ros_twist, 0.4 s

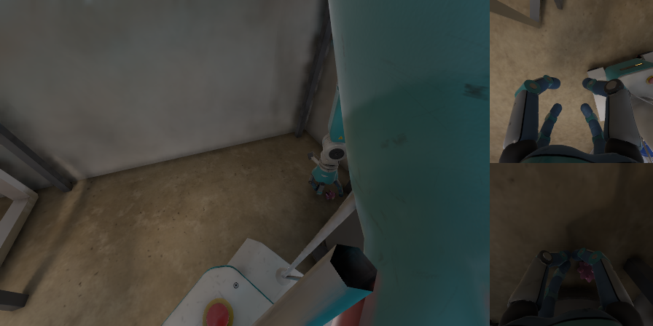R 155 -561 30, -8 -2 -100, -96 -26 8, 74, tips 0 -10 123, 10 0 123, 0 77 121, -10 0 123. L 386 283 496, -1 0 -100, 45 -89 0, 49, tips 0 31 123, 31 0 123, 0 -31 123, -31 0 123. Base. Head -52 46. Camera 133 -63 595, 43 -54 -72, -78 -62 0

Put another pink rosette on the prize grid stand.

right_twist: {linear: {x: -0.007, y: -0.028, z: -0.001}, angular: {x: -0.20, y: 0.48, z: 0.24}}
right_gripper: {position: 0.074}
right_thumb: {thumb_x: 0.000, thumb_y: 0.000, thumb_z: 0.000}
right_index: {index_x: 0.000, index_y: 0.000, index_z: 0.000}
right_middle: {middle_x: 0.000, middle_y: 0.000, middle_z: 0.000}
right_ring: {ring_x: 0.000, ring_y: 0.000, ring_z: 0.000}
left_twist: {linear: {x: 0.000, y: 0.000, z: 0.000}, angular: {x: 0.00, y: 0.00, z: 0.00}}
left_gripper: {position: 0.048}
left_thumb: {thumb_x: 0.000, thumb_y: 0.000, thumb_z: 0.000}
left_index: {index_x: 0.000, index_y: 0.000, index_z: 0.000}
left_middle: {middle_x: 0.000, middle_y: 0.000, middle_z: 0.000}
left_ring: {ring_x: 0.000, ring_y: 0.000, ring_z: 0.000}
cmd_vel: {linear: {x: 0.000, y: 0.000}, angular: {z: 0.000}}
head: {pan: 0.00, tilt: 0.00}
